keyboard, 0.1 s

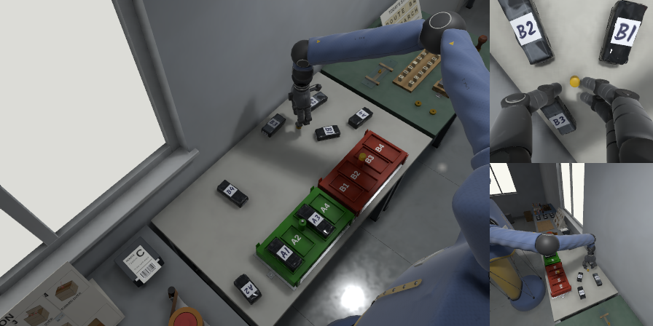R 148 1338 1072, 0 100 0, 28 0 -96, 34, tips 0 -29 176, 15 28 179, -15 28 178. Base. Camera 1402, -5 84 54, 100 6 0

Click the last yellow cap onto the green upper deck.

> f4 s1
